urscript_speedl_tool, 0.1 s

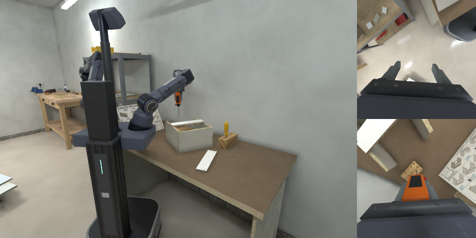R -5 276 1614, 0 100 -1, -98 0 19, 42. L -812 240 1622, -6 99 12, 20 13 -97, 84. Base. Camera 597, 0 27 96, 100 1 0

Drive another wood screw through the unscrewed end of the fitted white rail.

speedl(in_tool([0.221, 0.000, -0.146, 0.01, -0.02, -0.50]), a=5) # right
rq_move(181) # right
speedl(in_tool([0.000, 0.000, 0.000, 0.00, 0.00, 0.00]), a=5) # left
rq_move(60) # left
set_base([0.000, 0.000, 0.00])
